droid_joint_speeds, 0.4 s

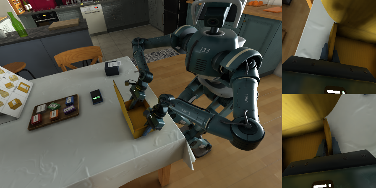R joints 90 19 -103 101 50 -72 89, 534 -16 789, 59 4 -80, 5 -100 -2, 19. L joints 76 49 -89 115 41 -74 77, 523 189 781, 61 3 -79, 5 -100 0, 9. Torso joints 252. Base. Camera 626 580 1392, -21 -73 -66, -93 35 -9

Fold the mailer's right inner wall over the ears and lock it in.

[-0.01, 0.01, -0.03, 0.08, -0.17, -0.03, 0.12, 0.94, 0.00, 0.00, 0.00, 0.00, 0.00, 0.00, 0.00, 1.00, 0.000, 0.000, 0.000, 0.000]
